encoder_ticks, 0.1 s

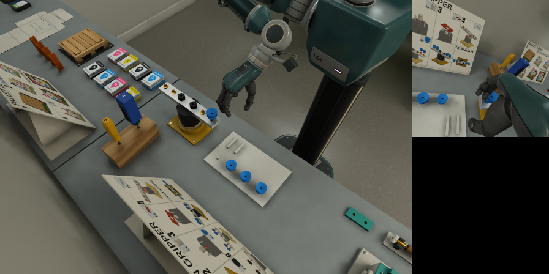R joints 120 37 -110 144 -120 85 -53, 408 -39 195, 14 14 -98, 96 -25 10, 46, tips 15 16 124, 24 77 125, 6 77 125, -10 40 66, -21 39 59. Torso joints 642. Base. Camera 731 334 765, -28 -50 -82, -83 56 -6
3409,2468,793,3685,687,3016,1447,46,15,16,124,24,77,125,6,77,125,-10,40,66,-21,39,59,642,0,0,2048

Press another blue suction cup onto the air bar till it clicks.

3401,2446,779,3676,674,3024,1493,46,15,16,124,24,77,125,6,77,125,-10,41,65,-21,39,59,641,0,0,2048
